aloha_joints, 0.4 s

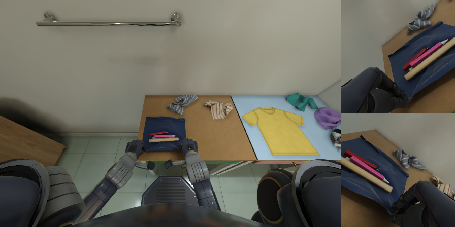R joints 20 -44 -39 123 -36 -42 17, 306 -70 821, 14 4 -99, 99 0 14, 0, tips 15 39 126, 25 51 126, 6 49 127, -10 43 56, -22 42 51. L joints -42 -43 8 128 -25 -51 49, 300 155 820, 14 -4 -99, -99 -1 -14, 0, tips 15 -43 126, 25 -50 126, 6 -48 126, -10 -43 56, -22 -42 51. Torso joints 596. Base. Head 0 54. Camera 103 1 1447, 58 0 -81, 0 -100 0
[-0.740, -0.743, 0.142, 2.242, -0.437, -0.889, 0.858, 0.00, 0.015, -0.043, 0.126, 0.025, -0.050, 0.126, 0.006, -0.048, 0.126, -0.010, -0.043, 0.056, -0.022, -0.042, 0.051, 0.348, -0.766, -0.680, 2.144, -0.630, -0.740, 0.304, 0.00, 0.015, 0.039, 0.126, 0.025, 0.051, 0.126, 0.006, 0.049, 0.127, -0.010, 0.043, 0.056, -0.022, 0.042, 0.051, 0.596, 0.000, 0.000, 0.000, 0.002, 0.951]

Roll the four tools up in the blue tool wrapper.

[-0.742, -0.740, 0.149, 2.240, -0.429, -0.889, 0.853, 0.00, 0.016, -0.056, 0.122, 0.023, -0.045, 0.124, 0.006, -0.042, 0.124, -0.010, -0.043, 0.056, -0.022, -0.042, 0.051, 0.349, -0.760, -0.679, 2.142, -0.625, -0.744, 0.302, 0.00, 0.016, 0.053, 0.122, 0.023, 0.045, 0.124, 0.005, 0.042, 0.123, -0.010, 0.043, 0.056, -0.022, 0.042, 0.051, 0.596, 0.000, 0.000, 0.000, -0.001, 0.951]
